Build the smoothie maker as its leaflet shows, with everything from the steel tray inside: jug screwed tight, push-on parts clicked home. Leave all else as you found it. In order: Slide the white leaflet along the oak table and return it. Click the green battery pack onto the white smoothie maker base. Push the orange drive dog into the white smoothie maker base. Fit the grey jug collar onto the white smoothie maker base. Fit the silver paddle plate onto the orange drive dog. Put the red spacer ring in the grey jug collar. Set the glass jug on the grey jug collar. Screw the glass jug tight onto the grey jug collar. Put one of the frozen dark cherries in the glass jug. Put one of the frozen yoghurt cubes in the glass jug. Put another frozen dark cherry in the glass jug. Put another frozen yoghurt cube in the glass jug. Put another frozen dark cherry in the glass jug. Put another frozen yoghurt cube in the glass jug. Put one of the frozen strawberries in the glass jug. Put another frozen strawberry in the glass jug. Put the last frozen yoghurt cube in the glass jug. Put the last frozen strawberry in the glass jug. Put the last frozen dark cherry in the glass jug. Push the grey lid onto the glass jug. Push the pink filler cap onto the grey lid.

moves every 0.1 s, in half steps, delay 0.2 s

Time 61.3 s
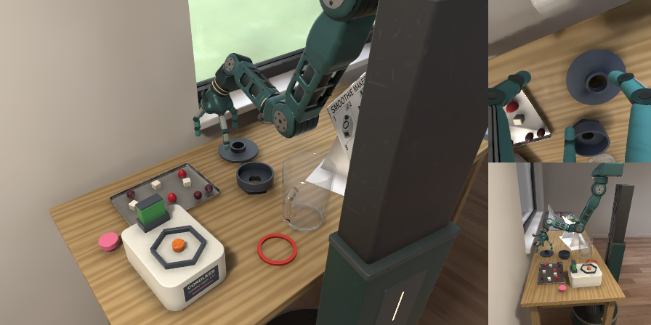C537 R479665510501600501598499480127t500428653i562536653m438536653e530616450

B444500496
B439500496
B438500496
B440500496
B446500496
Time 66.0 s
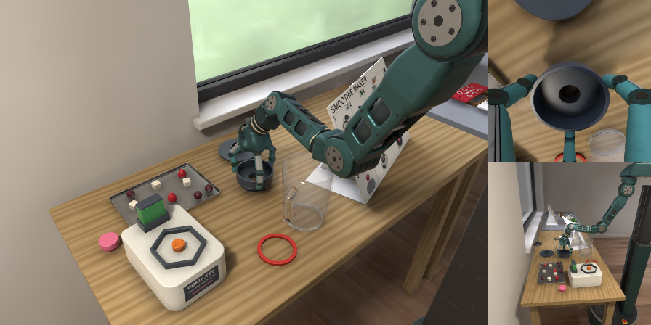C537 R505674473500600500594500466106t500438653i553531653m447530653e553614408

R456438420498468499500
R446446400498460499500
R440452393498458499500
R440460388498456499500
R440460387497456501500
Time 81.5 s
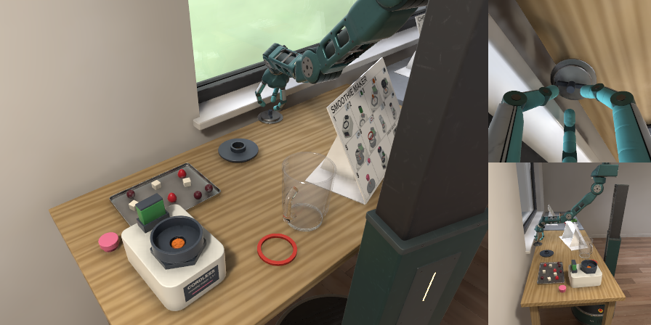C537 R524671573488598515464510407040t500472652i524514652m475514652e550599489

Rt500496501
R498502499t500492502i507504503m493504503
R497512501
R497524501t500498500i502501500
R499528502
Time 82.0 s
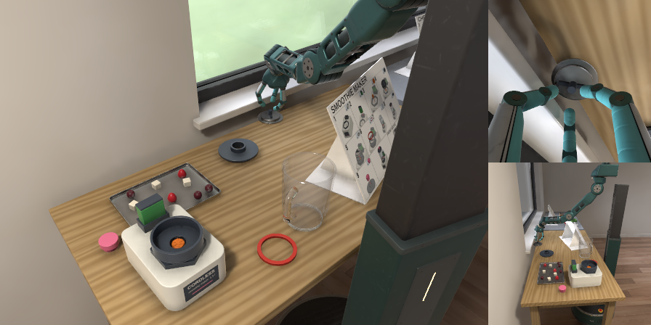C537 R523671573486598516465510407040t500471652i524514653m476514653e551600489

R499526502t500503500i497498500m503498500
R499520502t500505500i495497500m505497500
R500514500t500505500
R501506498t500505500i495497500m505497500
Rt500505500i495497500m505497500
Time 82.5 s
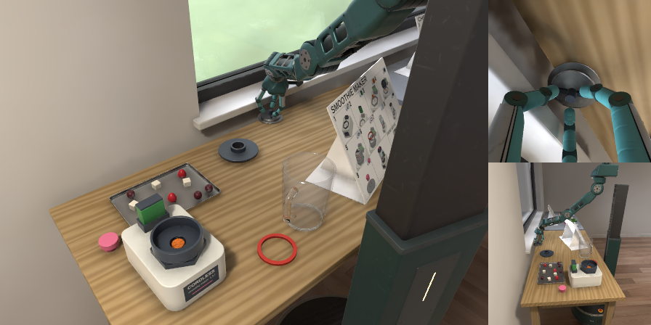C537 R523677574486598516465510407036t500473652i522513653m477513653e549595493

Rt500505500i495497500m505497500
Rt500505500i495497500m505497500
Rt500505500i500500499m505497500
Rt500505500m505497499
Rt500505500m505497500
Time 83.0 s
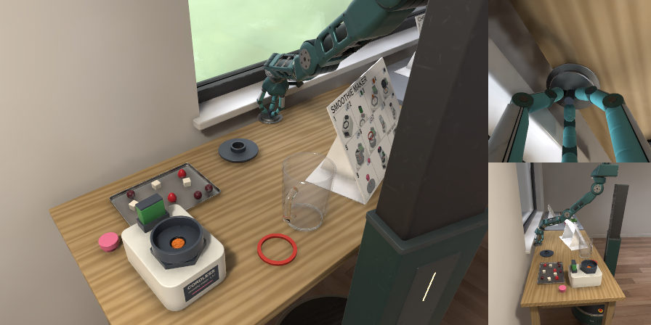C537 R523678573486598516465510407021t500481652i516509653m484509653e549595493

Rt500505500m501499499
R500500500t500502499i498499499m503498498
Rt500505497i493496497m508496495
Rt500507495i489494495m513493493
Rt500508496i490494495
R503500497
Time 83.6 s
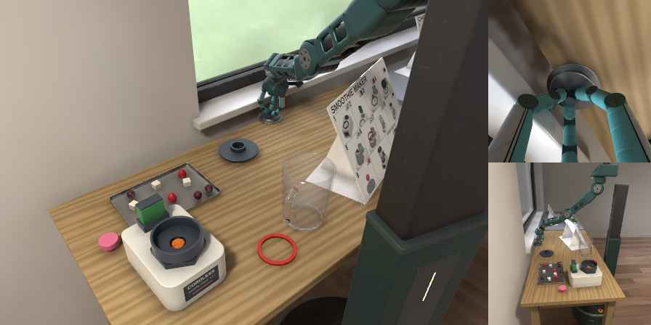C537 R523678573486598516465510407015t500486652i516509651m487507652e549595493

R507498492t500506497
R514498484
R519498475
R526496467
R530492462
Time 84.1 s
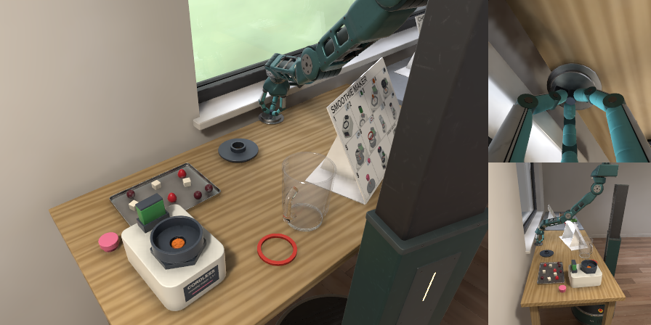C537 R525678572486598516465510407012t500487651i514508651m489507652e551599490

R527486465
R520482473
R511486487t500507497i490495495m512493493
Rt500508496i488494494m514492492
R504504495t500510495i487493493m515491491
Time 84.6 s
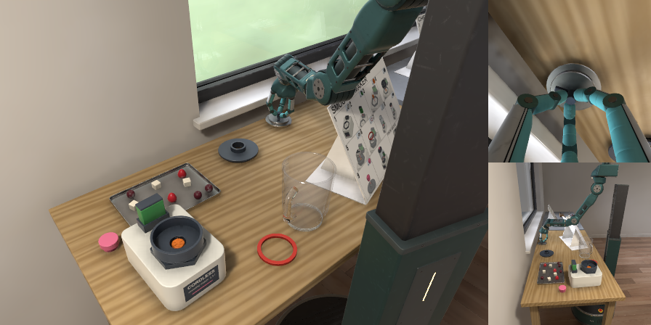C537 R531675564486598517465511407012t500487651i514508651m489506652e557610477

Ri487493493
Ri487493493
R501502498t500509495i487493493
R497492508
R495476520
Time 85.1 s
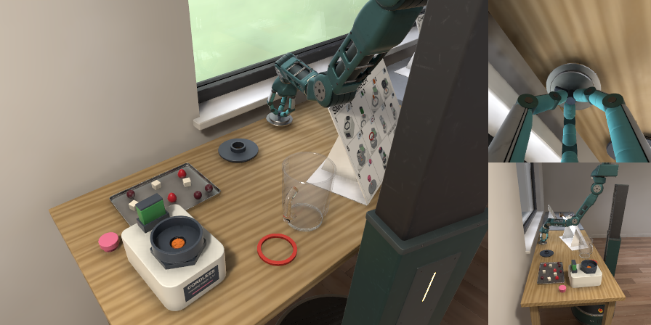C537 R531674563486598516465511407011t500488651i514508651m489506652e557610477

R491452533
R488436536
R485418531
R481404523
R471398511
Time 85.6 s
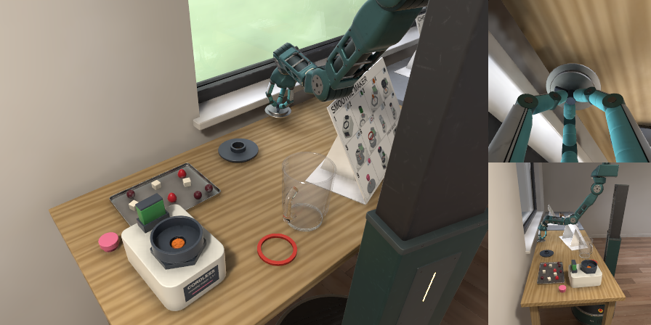C537 R530666568486598516465510407011t500488651i514508651m489506652e556607481

R463404498499500497500
R454436467493496491500
R449470438484492484500
R442486410481488481500i487494493m515491491
R435484393482484483500i487494493m515491491
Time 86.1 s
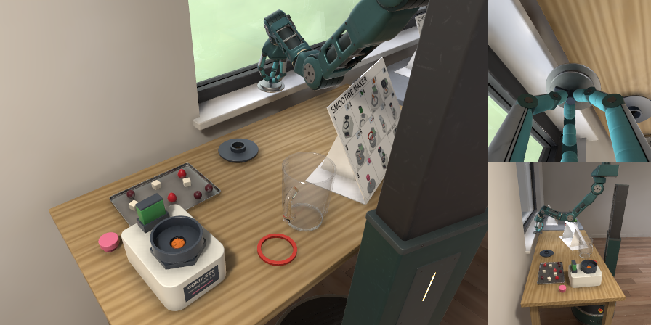C537 R523643570487598516465510407011t500488651i514508651m489506652e550602486

R432482384486484487500i487494493m515491491
R434484380489484490500i487494493m515491491
R435484380492482493500i487494493m515491491
R437488381493480496500i487494493m515490491
R442488379497476497500i486494493m515490491
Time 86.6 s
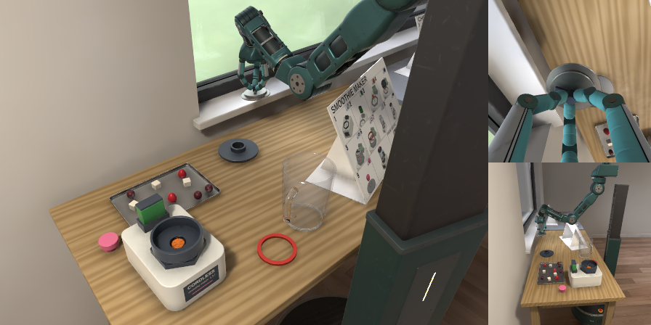C537 R507639544500600502478502403011t500488651i514508651m489506652e540605476

R448492374498474499500i486494493m515490491
R456494371499470502500t499509496i486494493m515490491
R461496368499466504500t499509496i486494493m515490491
R465498367499464504500t499509496i486494493m515490491
R467500368499462504500i486494493m514490491
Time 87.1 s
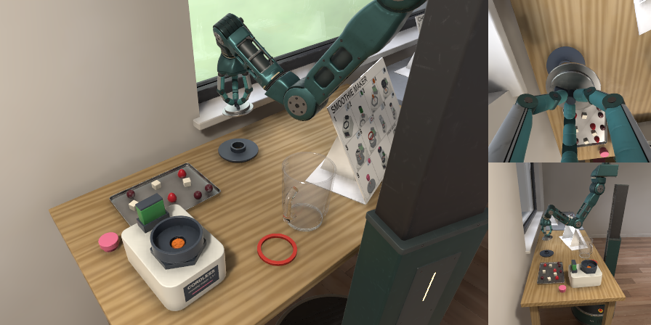C537 R491635509503600500501500400011t500488651i514508651m489506652e537610460

R469500369499460504500t499509495i486494492m514490490
R470500367499460502500t499509495i486494492m514490490
R470500367498460499500t499509495i486494492m514490490
R470500367498460499500t499509496i486494493m514490491
R470498367497460501500t499509496i486494493m514490491
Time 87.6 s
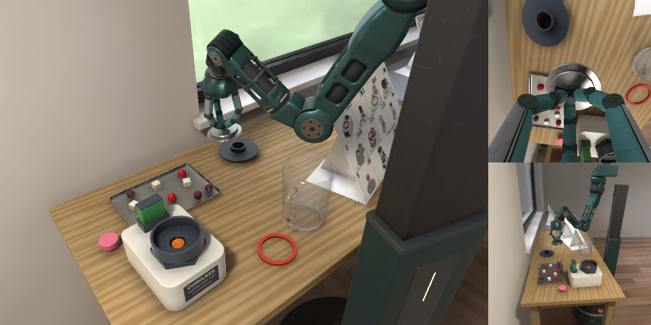C537 R482635474500600501535501406011t500488651i514508651m489506652e540615444

R471498369497460501500t499509496i486494493m514490491
R472498368497460501500t499509496i486494493m514490491
R472500368499460502500t499509495i486494492m514490490
R470500367499460504500t499509495i486494492m514490491
R469502369496462505500t499509495i486494492m514490491
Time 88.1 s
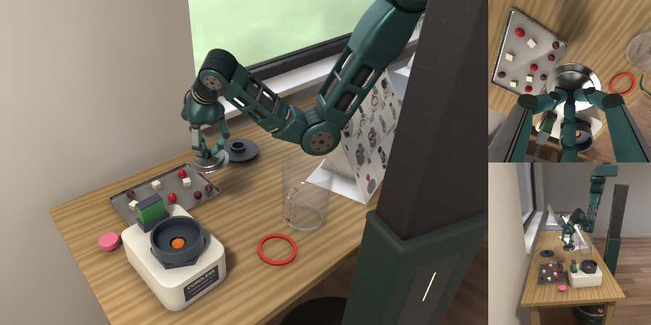C537 R475634439500600500566500425011t500487651i514508651m489506652e539615432

R468506371495462509500t499509496i486494493m514490491
R467514374494462511500t499509496i486494493m514490491
R469520394492468512500t499509496i486494493m514490491
R472526416491474514500t499509495i486494492m514490490
R479522444492482510500t499509495i486494492m514490490
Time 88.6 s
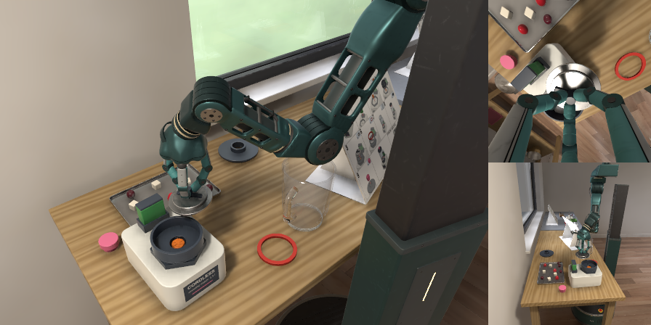C537 R466636405495600498588504452011t500487651i514508651m489506652e537613420

R488516468496490507500t499509495i486494492m514489490
R494508487496496505500t499509496i486494493m514489491
Rt499509496i486495493m514489491
Rt499509496i486495493m514489491
R500498500t499509495i486495492m514489490
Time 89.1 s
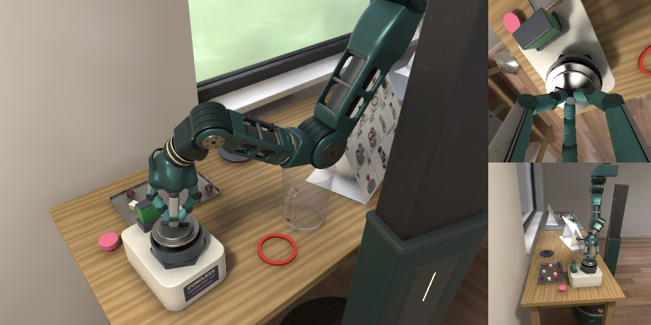C537 R461641391488599492594508466011t500488651i514508651m489506651e538613417

R500500500t499509495i486495492m514489490
R498506499t499509495i486495492m514489490
R497514501501500498500t499509496i486495493m514489491
R499518502t499509496i486495493m514489491
R499518502t499509496i486495493m514489491
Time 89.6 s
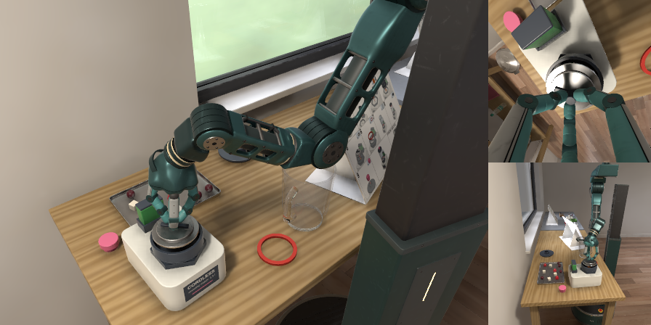C537 R461642391488599492593508465011t500488651i514508651m489506651e538613417

R501520503t499509495i486495492m514489490
R500520500t499509495i486495492m514489490
R500520500t499509495i486495492m514489490
R500520500t499509496i486495493m514489491
R502516501t499509496i486495493m514489491
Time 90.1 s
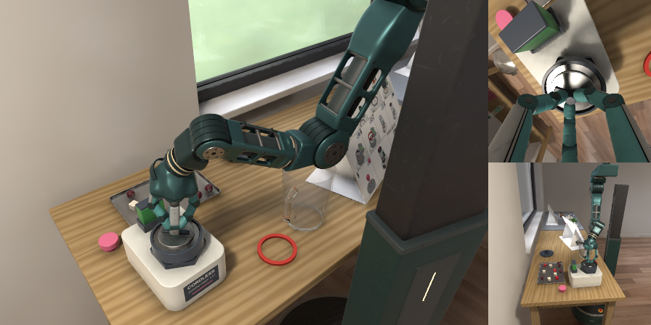C537 R461647391489599492594508465011t500488651i514508650m489506651e539613418

R502510501t499509496i486495493m514489490
R500504500t499509495i486495493m515489490
Rt499509495i486495493m515489490
Rt499509495i486495493m515489490
Rt499509496i486495493m515489490
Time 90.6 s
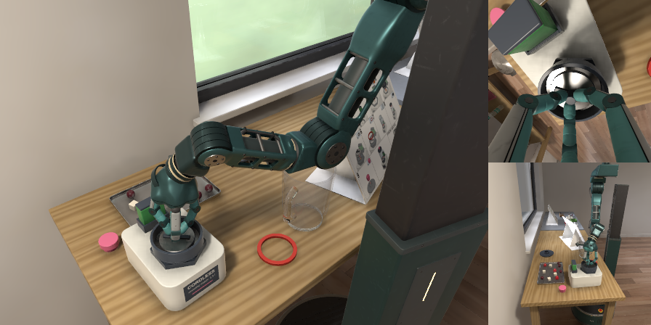C537 R461650391489599492594508465011t500488651i514508651m489506651e540614418

Rt499506497i490496495m511491493
R500500500t500502499i496499498m504497498
Rt500499500i501500500m499500500
Rt500499500m499501500
Rt500498500i501501500m498501500
Rt500498500i502501500
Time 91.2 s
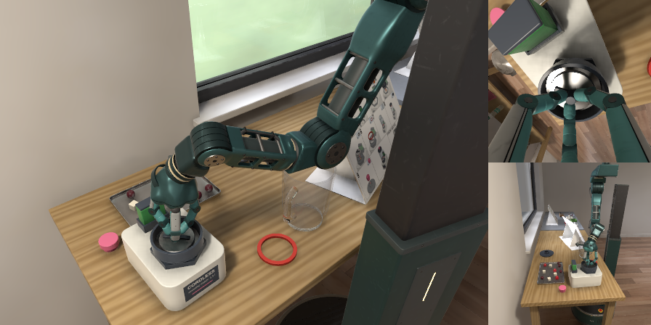C537 R461650391489599492593508465014t500486652i515509651m488507652e540614418

Rt500494500i505503500m494504500
Rt500493500i506504500m494504500
Ri505503501
Rt500496500i501501501
Rt500498501m498501501
hold
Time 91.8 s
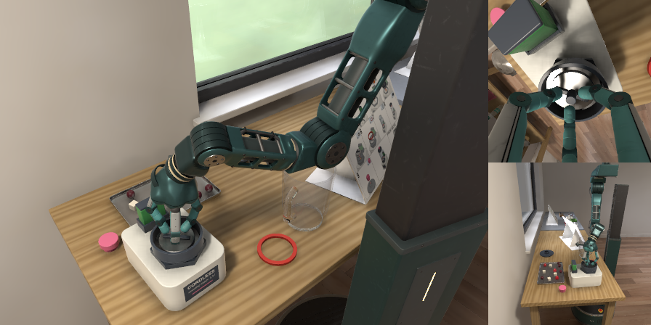C537 R461650391489599492593508465029t500478652i521512652m481511652e540614418

R502498501
R500484500
R502468501t500497500i502501501m497502500
R505450510501504498500t500496500i503502501
R512442525501514496500t500498500i502501500
R526460553503528492500t500494500i506503500m494503500
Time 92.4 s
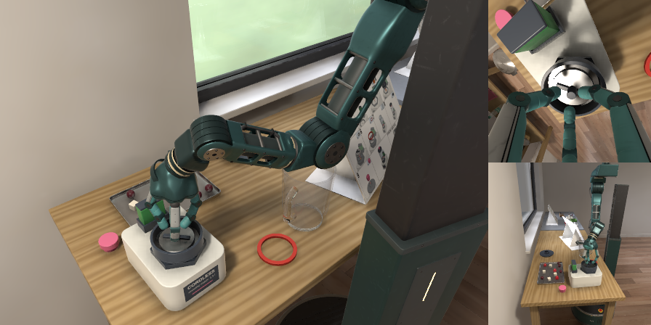C537 R461647391489599492593508465031t500476653i521512652m479512653e540614418

R539490577504542489500t500498500i502501500m498501500
R549518597502554488500t500493500i506504500m494503500
R554536607502558488500t500498500i502501500m498501500
R556546613501560490500t500493500i506504500m494503500
R555548610503560492500t500499500i502501500m498501500
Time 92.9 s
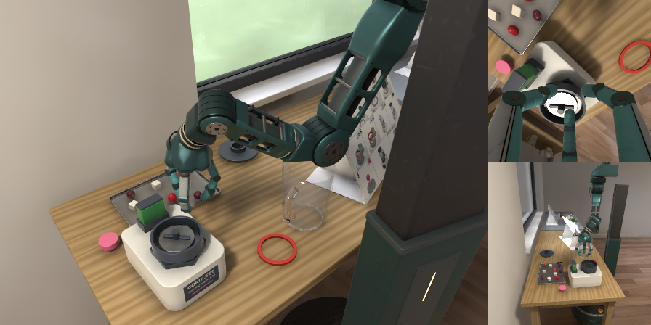C537 R469641406493600496580503440043t500470653i526515653m474515653e541615421

R551548602501558496500t500494500i506503500m494503500
R545544590501552496500t500490500i509505500m491505500
R535532565501536498500t500485500i514508500m487508500
R522520539501522498500t500484500i514508500m486508500
R509510518
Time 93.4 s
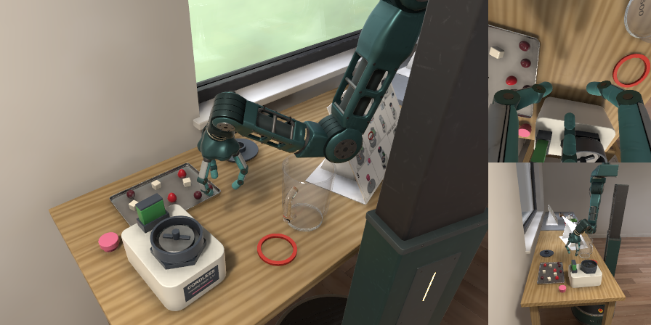C537 R483653434498600498539499408060t500462653i533519653m467519653e551620431

R501502504502504501500
hold
hold
hold
B493500505
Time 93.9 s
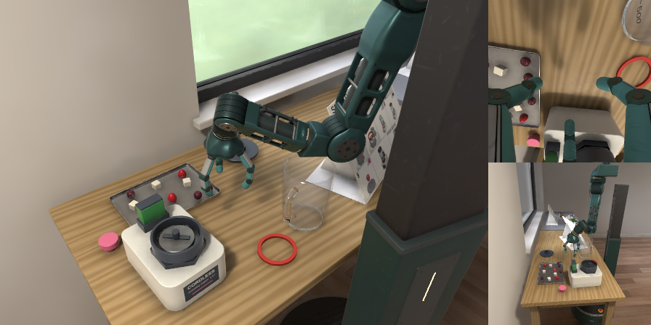C537 R485655439497600499529499404091t500446653i546527653m454527653e554620432

B481500514
R501500496 B467499525
B455499534
R505498487 B446498540
B440498545
